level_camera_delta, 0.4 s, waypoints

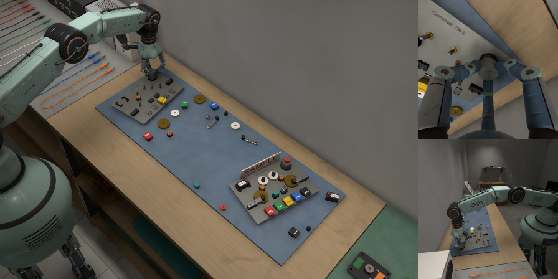R -212 1172 1325, -2 100 -1, 50 1 87, 26, tips 0 -21 146, 18 11 146, -19 11 146. Base. Camera 2085, 1 77 64, 100 -2 0

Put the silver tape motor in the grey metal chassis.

R500509501500500500485t500513494i484490491m516490491 B500500500
